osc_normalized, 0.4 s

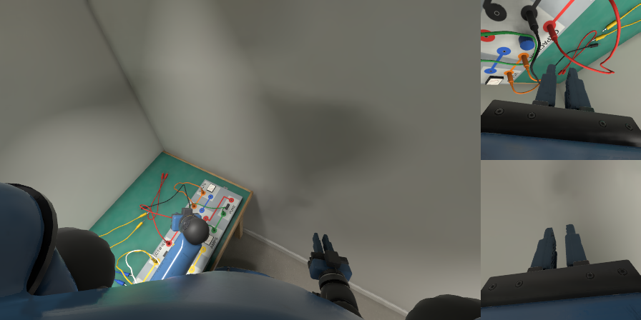R 283 -215 245, 87 0 -49, 0 100 0, 18. L 315 284 139, 37 54 -75, -33 83 44, 18. Base. Camera 101 12 890, 57 9 -82, 16 -99 0

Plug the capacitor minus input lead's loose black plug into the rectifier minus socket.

[0.000, 0.000, 0.000, 0.000, 0.000, 0.000, 0.61, 0.135, 0.182, 0.043, 0.135, 0.346, -0.263, 0.61, 0.000, 0.000, 0.000]
